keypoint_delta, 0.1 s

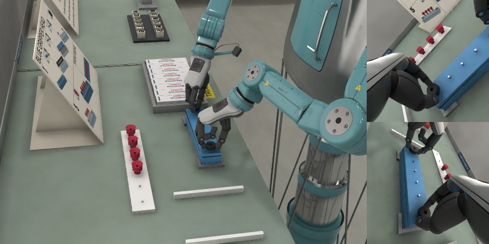R 57 747 1248, 0 100 0, -47 0 -88, 11, tips 16 29 124, 15 65 125, 6 45 62. L 93 745 1059, 0 100 0, 100 0 8, 10, tips 13 -30 124, 16 -66 125, 7 -45 69. Base. Camera 805, 2 54 84, 100 -3 0

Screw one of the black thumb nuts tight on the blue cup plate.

R500501500495499491505499510t500511497i502488497m500500500 L500500500490501499510501501t497487497i505512497m500500499
